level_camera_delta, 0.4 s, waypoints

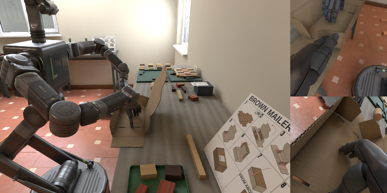R -78 509 872, 8 100 2, -3 -2 100, 96, tips 16 -11 122, 21 106 124, 4 109 125, -13 107 121, -29 104 102. L -198 486 1144, -49 81 -32, -63 -8 77, 29, tips 56 -104 74, 27 -143 97, 5 -152 103, -18 -145 97, -39 -122 85. Base. Camera 1304, -1 39 92, 100 2 0

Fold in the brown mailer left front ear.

R497511497498500502493t503503500i500500500m502490502r500500500l500500500 L490481446513502521501t500500500i500500499m499498499r500501500l500500500 B500500500
